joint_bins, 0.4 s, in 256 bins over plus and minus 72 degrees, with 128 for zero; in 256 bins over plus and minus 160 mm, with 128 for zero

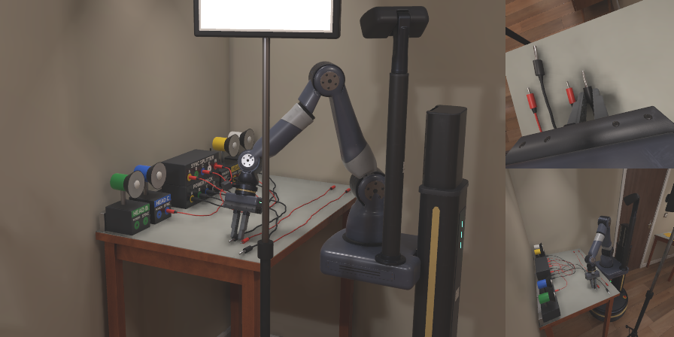R joints -33 28 104 30 38 -78, 375 287 815, 1 37 -93, 100 -2 0, 14. Torso joints 382. Base. Camera -654 2156 1563, 45 -86 -25, -89 -46 0

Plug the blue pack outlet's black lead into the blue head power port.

128 120 123 118 136 152 0 128 128 128 128
